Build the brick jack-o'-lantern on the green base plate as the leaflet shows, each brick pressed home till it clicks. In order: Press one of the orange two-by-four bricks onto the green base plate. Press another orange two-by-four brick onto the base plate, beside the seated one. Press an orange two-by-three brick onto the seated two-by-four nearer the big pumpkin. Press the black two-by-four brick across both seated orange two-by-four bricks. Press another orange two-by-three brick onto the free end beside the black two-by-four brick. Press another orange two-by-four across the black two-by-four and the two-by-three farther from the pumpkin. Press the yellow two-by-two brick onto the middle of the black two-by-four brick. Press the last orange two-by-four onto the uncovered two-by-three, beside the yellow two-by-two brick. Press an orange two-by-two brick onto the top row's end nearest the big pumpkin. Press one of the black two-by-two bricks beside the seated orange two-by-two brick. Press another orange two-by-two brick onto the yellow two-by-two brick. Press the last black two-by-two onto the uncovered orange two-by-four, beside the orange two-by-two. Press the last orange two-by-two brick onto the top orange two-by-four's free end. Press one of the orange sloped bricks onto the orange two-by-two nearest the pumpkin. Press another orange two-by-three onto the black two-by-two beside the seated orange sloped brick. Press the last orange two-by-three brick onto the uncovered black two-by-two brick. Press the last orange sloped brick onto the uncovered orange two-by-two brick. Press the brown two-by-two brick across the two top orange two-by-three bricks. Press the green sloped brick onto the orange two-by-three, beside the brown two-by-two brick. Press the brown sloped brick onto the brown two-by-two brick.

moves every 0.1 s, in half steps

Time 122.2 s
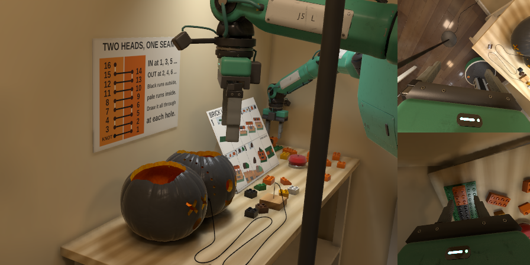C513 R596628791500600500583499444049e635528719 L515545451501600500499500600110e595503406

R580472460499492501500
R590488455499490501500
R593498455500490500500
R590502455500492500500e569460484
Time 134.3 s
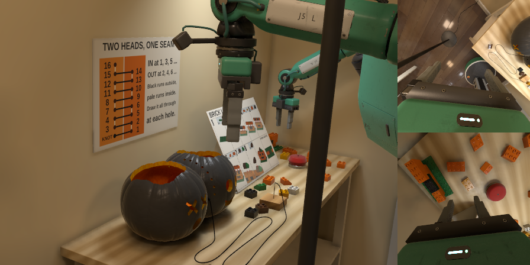C513 R598609751500600500562500421049e666503712 L515545451501600500499500600110e595503407

R515520395499518501500e519476488
R514518393497516500500e514482491
R510516395499516499500e505484494
R506518396500518500500e497488497
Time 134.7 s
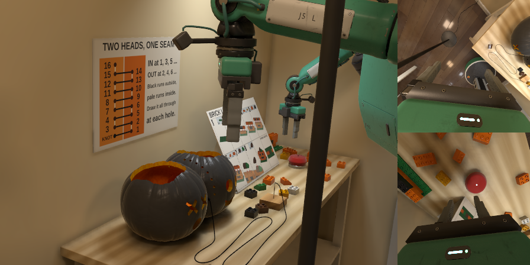C513 R600613728500600500551500414049e669498710 L515545451501600500499500600110e595503407

R501518395499518501500e492494500
R496516395499516501500e485502505
R490516396500516500500e479512511
R486518397499518499500
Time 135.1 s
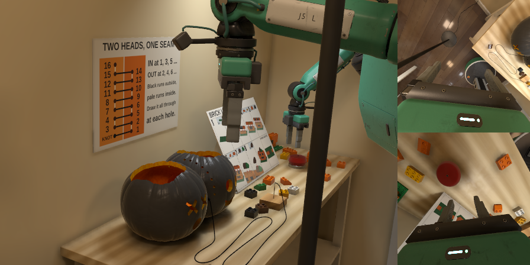C513 R599617705500600500539500408049e666498711 L515545451501600500499500600110e595503407

R482518399499518499500
R476518399500518500500
R473518399499518501500
R470516399499518501500
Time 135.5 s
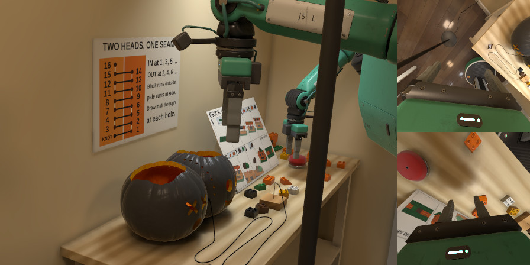C513 R594621682500600500527500404049e657506715 L515545451501600500499500600110e595503407

R470516399500518500500
R472518401500518500500
R470518402499516501500
R470518402500516500500
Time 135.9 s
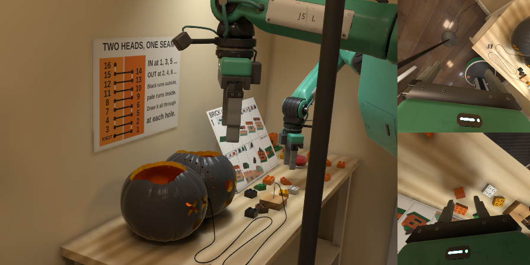C513 R587625661500600500514500401049e641521719 L515545451501600500499500600110e595503407

R472518401500518500500
R472518406499518501500
R477518416499518501500
R482520431500518500500e425566478
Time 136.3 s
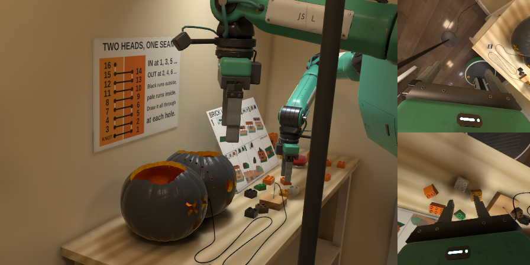C513 R581629640500600500500500400049e621540717 L515545451501600500499500600110e595503406

R488522451500516500500e441548478
R493516472500512500500
R498508490500506500500
R501500499
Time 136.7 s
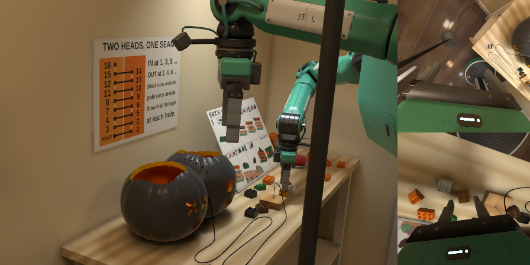C513 R579633633500600500491500400049e613547714 L515545451501600500499500600110e595503406

hold
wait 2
R500500500
R499500501
R501500501
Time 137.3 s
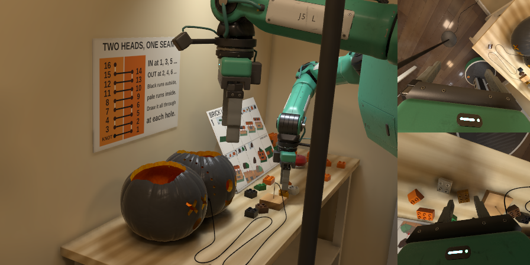C513 R579633633500600500491500400049e613547714 L515545451501600500499500600110e595503406

R501500501
hold
hold
R503506500
R506516500
